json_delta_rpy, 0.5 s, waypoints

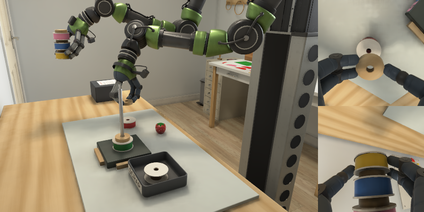R 727 -262 249, 58 35 -73, -52 86 0, 50, tips 0 -34 145, 12 34 147, -12 34 147. L 563 -40 93, 0 0 -100, 82 57 0, 35, tips 0 26 129, 12 -25 130, -12 -26 130. Base. Camera 808 758 388, -39 -85 -34, -91 42 0

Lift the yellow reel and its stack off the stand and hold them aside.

{"right": {"position": {"x": 0.1, "y": 0.5, "z": 0.2}, "rotation": {"roll": 0.0, "pitch": 0.5, "yaw": 0.8}, "grip": 0.29, "thumb": {"thumb_x": 0.0, "thumb_y": 12.4, "thumb_z": -2.2}, "index": {"index_x": 0.0, "index_y": -11.7, "index_z": -2.0}, "middle": {"middle_x": 0.0, "middle_y": -11.7, "middle_z": -2.0}}, "left": {"position": {"x": -0.9, "y": -1.0, "z": -18.8}, "rotation": {"roll": 0.3, "pitch": 0.1, "yaw": 0.3}, "grip": 0.16, "thumb": {"thumb_x": 0.0, "thumb_y": -4.7, "thumb_z": -2.0}, "index": {"index_x": 0.0, "index_y": 3.5, "index_z": -1.0}, "middle": {"middle_x": 0.0, "middle_y": 5.2, "middle_z": -1.6}}, "base": {"forward": -0.2, "left": 0.3, "turn_left": 0.0}}
